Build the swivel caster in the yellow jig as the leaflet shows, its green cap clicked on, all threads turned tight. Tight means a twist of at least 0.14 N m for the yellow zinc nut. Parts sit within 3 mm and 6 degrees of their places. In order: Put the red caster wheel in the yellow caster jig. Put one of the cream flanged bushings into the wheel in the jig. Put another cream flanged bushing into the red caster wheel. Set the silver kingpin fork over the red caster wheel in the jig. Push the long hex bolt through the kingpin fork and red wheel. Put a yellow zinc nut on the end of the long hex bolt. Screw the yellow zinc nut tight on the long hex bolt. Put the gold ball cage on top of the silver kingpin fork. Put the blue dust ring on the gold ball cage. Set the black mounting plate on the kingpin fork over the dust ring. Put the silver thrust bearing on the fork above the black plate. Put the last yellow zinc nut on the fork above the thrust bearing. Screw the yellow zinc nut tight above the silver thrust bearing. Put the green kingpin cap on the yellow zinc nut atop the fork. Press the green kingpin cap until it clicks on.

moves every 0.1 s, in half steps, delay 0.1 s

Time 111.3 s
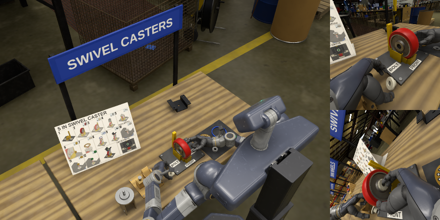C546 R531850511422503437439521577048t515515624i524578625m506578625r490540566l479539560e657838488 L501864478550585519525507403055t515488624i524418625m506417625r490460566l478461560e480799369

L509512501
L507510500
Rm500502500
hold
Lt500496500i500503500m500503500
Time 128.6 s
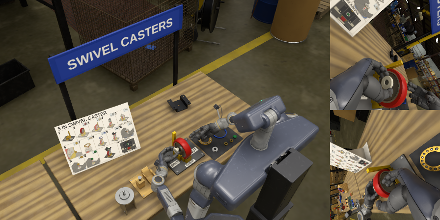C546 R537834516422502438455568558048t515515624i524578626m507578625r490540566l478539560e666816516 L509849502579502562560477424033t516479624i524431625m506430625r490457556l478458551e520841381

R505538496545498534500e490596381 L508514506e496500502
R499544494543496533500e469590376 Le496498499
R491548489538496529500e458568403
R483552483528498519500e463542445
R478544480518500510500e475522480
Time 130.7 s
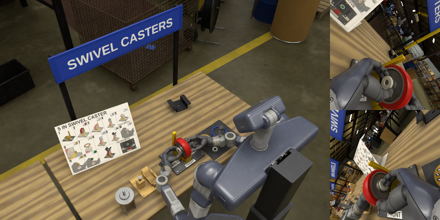C546 R532850511422502437439521577048t515515624i524578625m507578625r490540566l478539560e658838489 L513851506578502562561479424033t516480625i524431625m506431625r490457556l478458551e521842383

Lt500502500i500498500m500498500
Lt500502500i500496500m500496500
Ri500501500 Lt500503500i500495500m500494501
Lt500507499i500491500m500488500r500502504l501501504
Lt500504499m500488500r500501504l500501503
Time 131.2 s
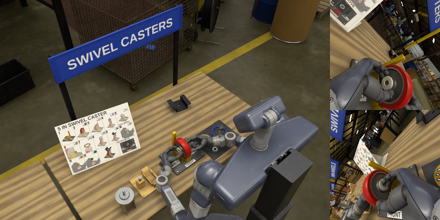C546 R532850511422502437439521576048t515515624i524578625m507578625r490540566l478539560e658838489 L513851506578502562561479424042t516484625i524427625m507427625r490457556l478458551e521842383

Lm499489500r500502507l501502506
Ri501501500 Li500498500m499493500r500500504l500501503
L500500497r500500504l500500503
L495498494r500500502l500500502
L488498489m499500500r500500502
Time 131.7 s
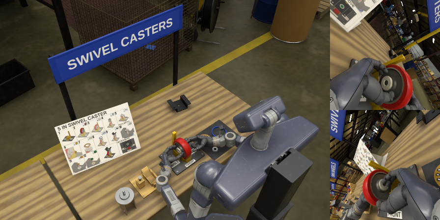C546 R532850511422502437439521576048t515515624i524579625m507578625r490540566l478539560e658838489 L513851506578502562561479424054t515487624i524420625m506415625r490459563l478460557e521842383

Ri500501500 L481498485m499501500
L483500483m500503500r500500501l501500501
L489500488r500501501l501500501
Ri499501500 Lm501503500
Lm500503500r500501501
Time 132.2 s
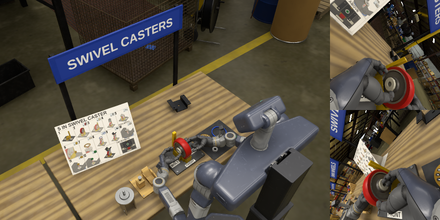C546 R532850511422502437439521576049t515515624i524579625m507578625r490540566l478539560e658838489 L509851503578502562561479424053t515487624i524420625m506417625r490459565l479461559e520842381

L501498498
hold
Ri500500501
L508496489e494490484
L522494472e489478460
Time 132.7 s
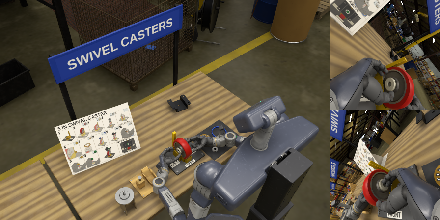C546 R532850511422502437439521576048t515515624i523578626m507578625r490540566l478539560e658838489 L510851502578502562561479424052t515487624i524420625m506420625r490460566l479461559e520841380

L531494470e486476456
L531494483e483480469
R500500497i500500499 L525496496e481486485
R497502498e499498512 L518498503e483492496
Re499496512 L509500504
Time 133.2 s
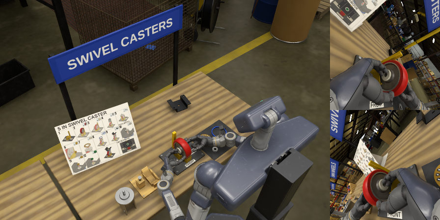C546 R532850511422502437439521577048t515515624i524578626m507578625r490540566l478539560e658838490 L516850499578502562561479424052t515487624i524420625m506420625r490460566l479461559e516836373

R498502496 L506500502
hold
hold
Li499499500
hold
Ri500501501e491510484
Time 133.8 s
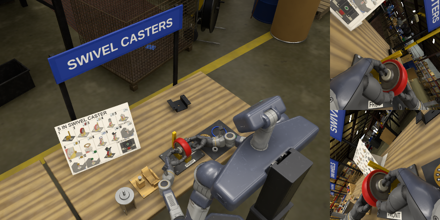C546 R531850512422502438439521577048t515515624i524578625m507578625r490540566l478539560e658837490 L517850499578502563562479424052t515487624i524420625m506420625r490460566l479461559e516836373

Re485516472 Li500499501
R504498498 L501498496
R510496502i500502500 L494498491e487492494
R520486514e517486517 L481488485e473480486
R532470525i500500499e536468540 L471470475e469470478
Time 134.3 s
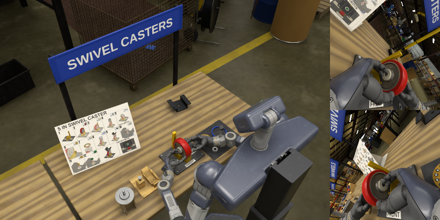C546 R534849513422502437439521576049t515515624i524579626m507578625r490540566l478539560e658838488 L515849497578502562561479424052t515487624i524419626m506420625r490460566l479461559e513834371

R536444525504498498500i500499500e549452556 L469442471498502503500e460460470
R534414521508498496500e552436568 L472414473497502508500i500501499e444442466
R540408516516494487500e557416576 L477408467491504520500e423412461
R553424515533490474500e562384582 L478424455483510539500e412378458
R560442515546486466500e558360577 L479444449476514552500
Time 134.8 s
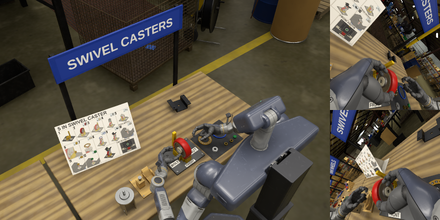C546 R545830519427521436438517576048t515515624i524578626m507578625r490540566l478539560e674816508 L507830488579521558561483423052t515487624i524420625m506420625r490460566l479461559e495812361

R562456512550484464500e546350559 L481458447474516555500
R565464511548486463500 L482464449476516556500
R565466511548486463500 L483466447474516558500
R564466510550484464500 L483466447473514557500
R562466509550484464500e511380488 L483468447474514555500
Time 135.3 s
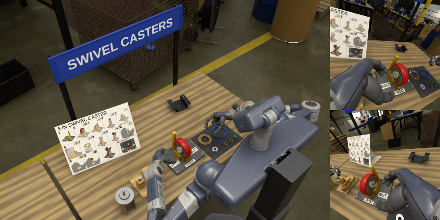C546 R564822523452572449431505572048t515515624i524578626m507578625r490540566l478539560e683777516 L501821473560572535555495417052t515487624i524420625m506420625r490460566l479461559e485771355

R560468508549486461500e507384480 L485468448474516555500
R560470508549486461500 L487470449474516555500e531422495
R559470507547484464500e509450470 L488472450474514555500e527470485
R556472507544486465500e513498478 L487474452476514552500e517500483
R547478506538488470500e510516490 L490478459479512544500e509512487
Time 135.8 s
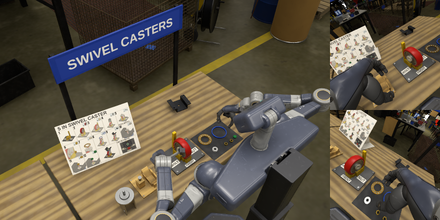C546 R581814527488598486422500563048t515515624i524578626m507578625r490540566l478539560e686758508 L495814458516598508544500410052t515487624i524420625m506420625r490460566l479461559e493754352

R535486505528492478500e506508492 L492484470484508533500e500516493
R520492502516496487500 L495492482492506519500e501512498
R508496499 L500496493497504508500e500504500
R501498498501498498500
R501500498
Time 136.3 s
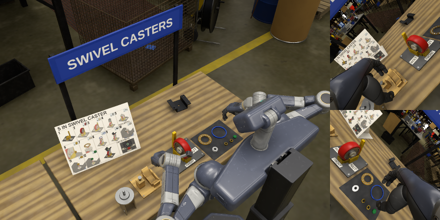C546 R587812528500600500419500559048t515515624i524578626m507578625r490540566l478539560e687758507 L493812453499600500540500408052t515487624i524420625m506420625r490460566l479461559e493756351

L500500500
Le494512501
Le489532502
Le485546504
Le486544502
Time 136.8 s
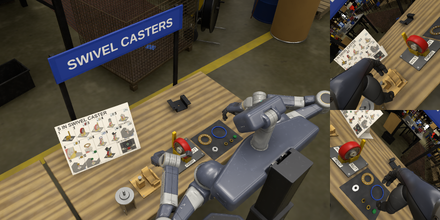C546 R587812528500600500419500559048t515515624i524578626m507578625r490540566l478539560e687758507 L493812453500600500540500408052t515487624i524420625m506420625r490460566l479461559e491762351

hold
hold
hold
Re499512504
Re503532509
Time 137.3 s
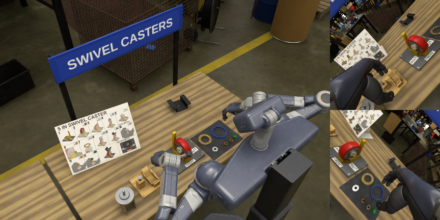C546 R587812528500600500419500559048t515515624i524578626m507578625r490540566l478539560e687759507 L493812453500600500540500408052t515487624i524420625m506420625r490460566l479461559e490765351

Re499548516
Re497542515
hold
hold
hold
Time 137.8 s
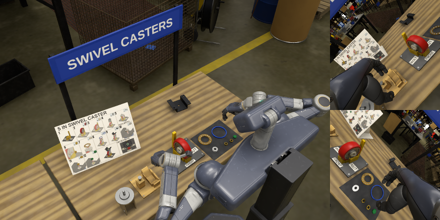C546 R587812528500600500419500559048t515515624i524578626m507578625r490540566l478539560e687767510 L493812454500600500540500408052t515487624i524420625m506420625r490460566l479461559e490765351

B499504500
B496512500
B494522500
B491532500
B489541500
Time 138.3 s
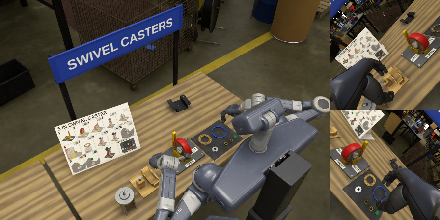C546 R582812522500600499419500559048t515515624i524578626m507578625r490540566l478539560e681766502 L488812447499600500540500408052t515487624i524420625m506420625r490460566l479461559e485765344

B486548500
B485554500
B484559500
B483562500
B482563500
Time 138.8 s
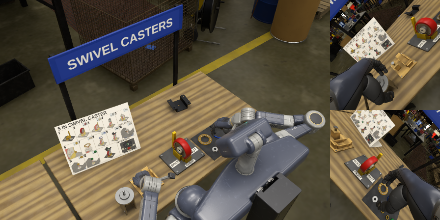C546 R563812495500600500419500559048t515515624i524578626m507578625r490540566l478539560e663767476 L469812420500600500540500408052t515487624i524420625m506420625r490460566l479461559e466765318

R500498497 B482563500
B483561500
B484558500
B485553500
B487547500
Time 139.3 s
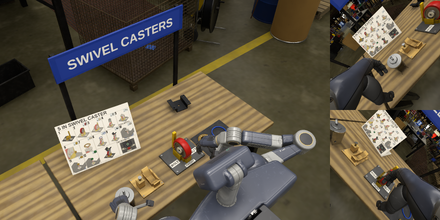C546 R542812467500600500419500559048t515515624i524578626m507578625r490540566l478539560e643767448 L449812392500600500540500408052t515487624i524420625m506420625r490460566l479461559e446765290

B489539500
B491531500
B494521500
B497512500
hold
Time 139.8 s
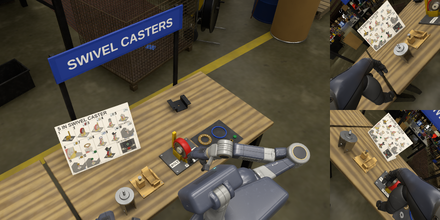C546 R533812454500600500419500559048t515515624i524578626m507578625r490540566l478539560e634767435 L439812379500600500540500408052t515487624i524420625m506420625r490460566l479461559e437765277

hold
hold
hold
hold
R486484495493512507500t500504500i500496500m500497500 L495506504502490490500t500496500i500503500m500503500
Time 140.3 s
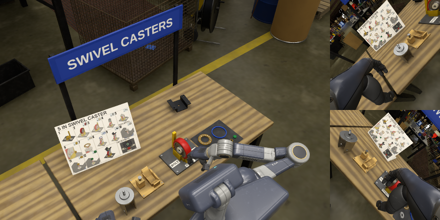C546 R533812454500600500419500559048t515515624i524578626m507578625r490540566l478539560e633767436 L440812379500600500540500408052t515487624i524420625m506420625r490460566l479461559e437765277

R471472497484526516500t500505500i500495500m500495500 L491514513507478480500t500489500i500511500m500511500
R455468498476538520500t500505500i500495500 L487522522508466471500t500496500i500501500m500501500
R446470497467548523500t500505500i500495500m500495500e462468547 L484526526509456462500i500501500m500502500
R441476498461550524500t500504500i500496500m500495500 L483530527511452459500t499498500i500504500m500504500
R440484495458550525500t500504500i500497500 L483530527511452459500i500504500m500505500e484532513
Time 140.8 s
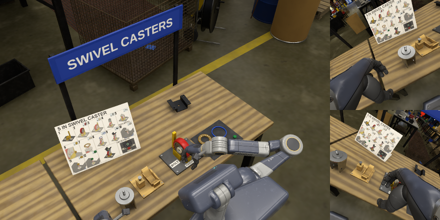C546 R520805453477595478446506584035t515522625i524571626m507571625r490540566l478539560e625761446 L437819386527595513567490427041t515482624i524425625m506426625r490460566l479461559e432771281

R441494493455550522500t500504499i500497499 L483532527511452456500i500504500m500505500e487536515
R440500495455550520500t500502500i500499500 L483532527511452456500t500496500i500502500e490544515
R440502495451548517500 L485532529508454457500e489544516
R440504495450544516500 L484534530503456453500t501492499i499504500m500504499r500499498l500500498e484540523
R439504494445540516500 L484534530501460450500t501500500i499500500m501500500r500499500l500500501e483538527
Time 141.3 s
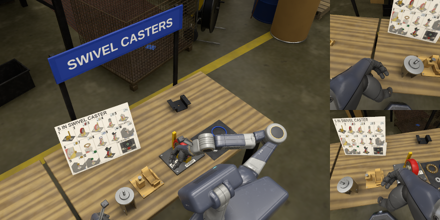C546 R501804451447573457483541590030t515525624i524569625m507569625r490540566l478539560e611760459 L433827396554575538583461460029t515475624i524431625m506431625r490460566l479460559e428782286

R439504494442538513500 L484534530498464447500t500495499i500503499m500503499r500500499l501500500
R439506494440534509500 L484534530494470445500t499502501i501499500m500498501r500500501l500500501
R439508494438528508500 L485534531492474441500
R439520494435526509500e456558525 L485536531491478440500t500503501r500500501
R440536492435524509500e456568518 L487536530491480440500
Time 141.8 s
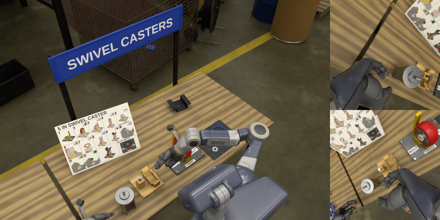C546 R482805449426537444501584554030t515525624i524569626m507569625r490540566l478539560e598772468 L429836405574542553557419485029t515475624i524431625m506431625r490459566l478461559e424794296

R444566493441520508500e464588509 L487534530491480440500
R451594493448516505500e467604499 L488534531491480440500
R463610494459510503500e472604488 L498532535490482444500
R473616493469504503500e478596480 L507530539491482450500
R474612492476502503500e473584476 L518518537494488467500
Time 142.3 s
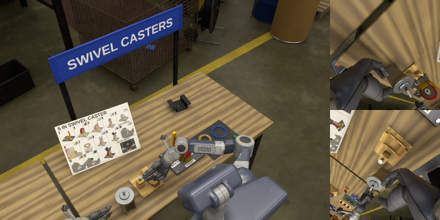C546 R469830448418507444501599510030t515525624i524569626m507569625r490540566l478539560e589799466 L427844416576504565506400499030t515476624i524431625m506431626r490460566l478461559e422806310

R469598485482502502500e464572478 L527506531498496486500
R466562479487502501500e462544488 L520500517500498497500
R466526476
R479506485
R495500494
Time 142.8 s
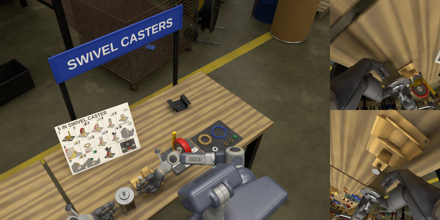C546 R460845443417500444500600500030t515525624i524569626m507569625r490540566l478539560e581810464 L430845420574500567500400500030t515476624i524431625m506431626r490460566l478461559e422807313

hold
R503498500
hold
hold
L503498500
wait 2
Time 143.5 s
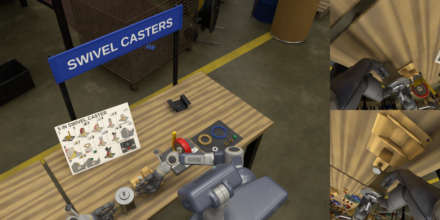C546 R460845443417500444500600500030t515525624i524569626m507569625r490540566l478539560e581810464 L431845420574500567500400500030t515476624i524431625m506431626r490460566l478461559e422807313

hold
R489498495500498500500 L511498508500498500500
R475500490500494500500 L520498517500494500500
R475500487 L520500517
R480498486 L516500511
R485498490 L515498510
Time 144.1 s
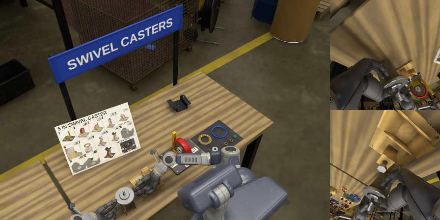C546 R456845441419500442500600500030t515525624i524569626m507569625r490540566l478539560e575810464 L434845423573500569500400500030t515476624i524431625m506431626r490460566l478461559e422808314

R488500489 L513498509
L508498506
R500498497
Rt500504500i500495500m500497501 Lt500495500i500503500m500504500
Rt500505500m500496501 Lt500494500i500504500m500505500
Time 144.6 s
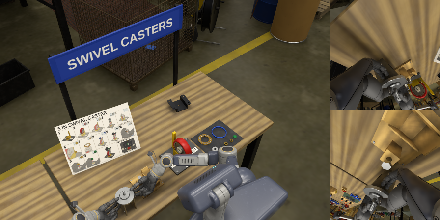C546 R453845439418500442500600500029t515525624i524569626m506569625r490540566l478539560e573810465 L436845425573500569500400500029t515476624i524431625m506431625r490460566l478461559e422809315

Rt500505500i500494500 Li500504500m500505500
Rt500505500i500494500m500495500 Lt500495500i500504500m500505500
Rt500504500i500494500m500495500 Lt500496500i500504500m500505500
Rt500505500i500494500m500495500 Lt500496500i500504500m500505500
Rt500505500i500494500m500495500 Lt500495500i500504500m500504500
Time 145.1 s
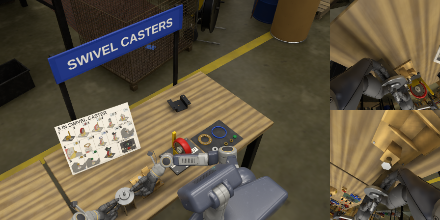C546 R453845439418500442500600500014t515532625i524560626m506562625r490540566l478539560e573810465 L436845425573500569500400500014t515468625i524437625m506439625r490460566l478461559e422809315

Rt500505500i500494500m500495500 Lt500495500i500504500m500504500
Rt500505500i500499499m500495500 Lt500495500i500505500m500504500
Rt500500499m500498500 Lt500500499i500505500m500499500
Rt500508497i498493498m500498499r500500499l501500499 Li500503500m500499500
Rt501516494i498489497m499495497r500500497l501500498 Lt500491497i499503499m500504499r500500499
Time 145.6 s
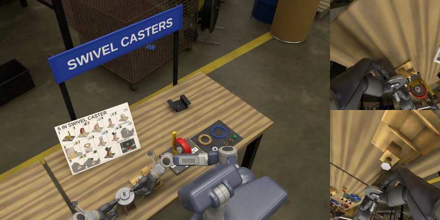C546 R454845440418500442500600500007t515535624i524557626m507557625r490540566l479539559e573810465 L436845425573500569500400500008t515465624i525442626m506441625r490460566l478461559e422809315

Rt502521492i497487496m499492496l501500497 Lt501483495i498506497m500508497r500500497l501500498
Rr500500497 Lt502477492i498509496m500510496
Rr500500497l501500497 Lt502479492i498509496r500500497l501499497
R501490496r500500497 L501492498r500500497
R501482496r500500497l501501498 L501484498l501500498
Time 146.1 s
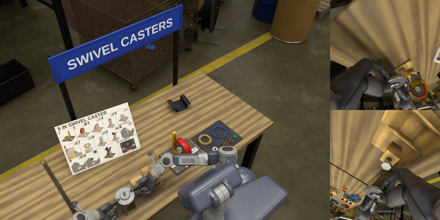C546 R453845440418500442500600500005t515537624i524556626m506557625r490540562l479539556e573809465 L436845425573500569500400500004t515462624i524443625m507443625r490460563l479460557e422808315

R500470497i498487495r500500497l500500498 L501472498t502481493m499510495r500500497l500500498
R502462497 L503462500e491482499
R502460497m500490496r500501497l500500498 L506460499t503483493m498512494r500499497l500500498e491480499
R502464497 L506466499e493486500
R501478498 L504478501r500499497l500499498e496494502
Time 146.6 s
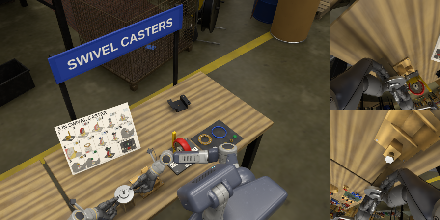C546 R453837439418501442501600500005t515537624i525556626m507558625r490540558l479539553e573805467 L435837425573500569500400500004t515461624i524442625m506441625r490459559l479460554e420804313

Rt502518493r499501499l500501499 Le498498503
hold
Lt504483494i498510496r500499499l500499499
R504492498t503518493r500502499l500501499 L506494499
R511476498e505490503 L513478499
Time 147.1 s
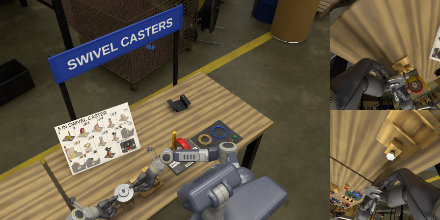C546 R453836440419501442501600500005t515537624i525556626m507558625r490541557l479540551e573805467 L435836425573500569500400500004t514461624i524442625m506441625r490458557l478458552e420804313

R517458500e511478508 L519458501
R525440503e519468511 L527440504
R530426502e524462512 L534426504
R535416502497500500500 L538418505
R539414503 L540416506500502497500e483458510
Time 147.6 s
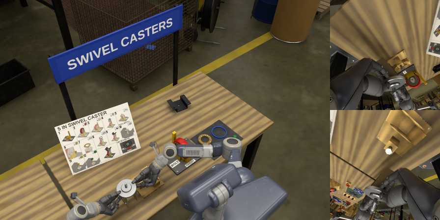C546 R459822440418501442501600500005t515537624i525556626m507557625r490543556l478541551e580796470 L441822426573501569500400501004t515461624i524442625m506441625r490458556l478458551e417797313

R541414504 L541416507
R545418505499502502500 L546420508
R550434505497502500500 L551434507498500499500
R553452505e545478492 L554452506
R545468505e538488490 L547470506
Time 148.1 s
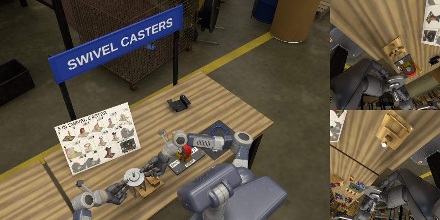C546 R473801442418500443502600498005t515537624i525556626m507557625r490543556l478541551e591788469 L455801428573501568499400502004t515461624i524442625m506441625r490458556l478458551e414786316

R535482502 L535484505501502498500
R517492500 L520492502
R506496499
R500496497 L501498498
hold
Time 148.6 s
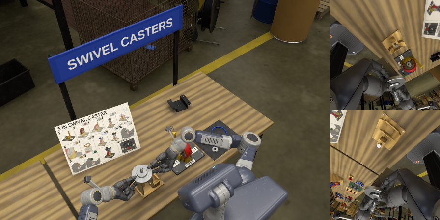C546 R477800443418500443502600498005t515537624i525556626m507557625r490543556l478541551e595788467 L459799429574500567499400502004t515461624i524442625m506441625r490458556l478458551e413785318

B500499500
B502494500
B504486500
B507476500
B510466500
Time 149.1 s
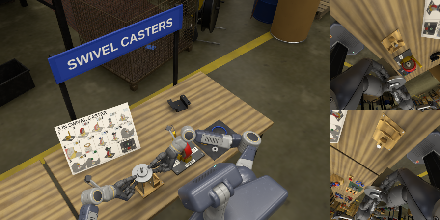C546 R479799446418500443502600498005t515537624i525556626m507557625r490543556l478541551e599788472 L461799431574500568498400502004t515461624i524442625m506441625r490458556l478458551e417785323

B513457501
Rt504518493i496486494m498490495l500501500 B515450501
B516445500
B517441500
R502496494500500500500 B518439501
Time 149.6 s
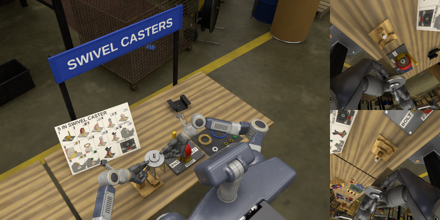C546 R495800469418500443501600498005t515537624i525556626m506557625r490543556l478542551e615788497 L477799455574500568498400502004t515461624i524442625m506441625r490458556l478458551e434785347

R502496497 B518438501
B518438501
Lt504484494i498511496m500513494r499499499 B518439501
B517443500
B515449500
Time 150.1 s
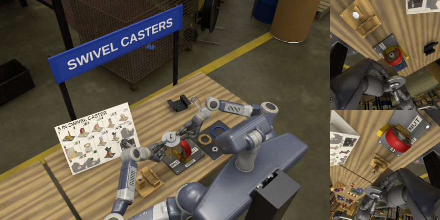C546 R516800499418500443502600498005t515537624i525556626m506557625r490543556l478542551e635787526 L498799484573500568499400502004t515461624i524442625m506441625r490457556l478458551e454785376

B512456501
B510464501
B508473500
B505483500
B502492500
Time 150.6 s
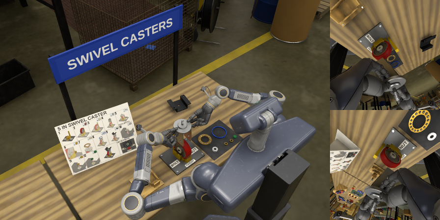C546 R528800516418500443502600498005t515537624i525556626m506557625r490543556l478542551e646787542 L510799502573500568499400502004t515461624i524442625m507441625r490457556l478458551e465785391

hold
hold
hold
hold
hold
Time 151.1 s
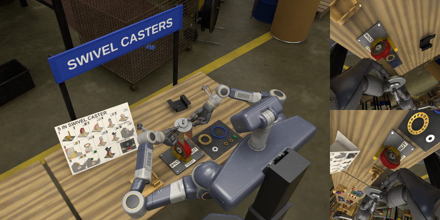C546 R528799516418500443502600498005t515537624i525556626m506557625r490543556l478542551e646787542 L510799502573500568498400502004t515461624i524442625m507441625r490457556l478458551e465785391

R496508517 L495506518499500502500
R486520530499502502500 L485518531
R485534528497502500500 L485534528497502500500
R490544517 L491544520
R497544508 L497544508
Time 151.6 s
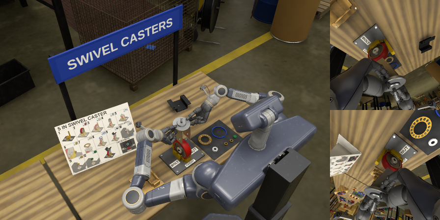C546 R525806523418500443502600497005t515537624i525556626m506557625r490543556l478542551e643793542 L507806508574502567499400504004t515461624i524442625m507441625r490457556l478458551e465788397

R501542498 L503542500
R503538495e502520494 L503538495e504518498
R503532495e501514496 L503532495e503512500
R501516498t503518494e500508497 L501516498e502508501
Re498504499 Le500504503
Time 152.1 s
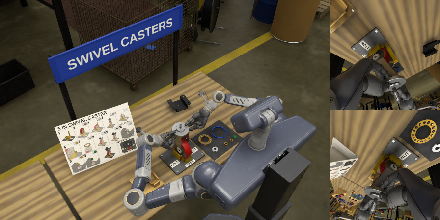C546 R525817523418499443502600497005t515537624i525556626m506557625r490543556l478542551e644798540 L507817509574502567499400503004t515461624i524442625m507441625r490457556l478458551e466793397

hold
R502496497 L504496498
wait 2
R501502496 L501502496
R501510496 L501510496500500497500
R501512496498500499500 L501514496t504484495i497512496
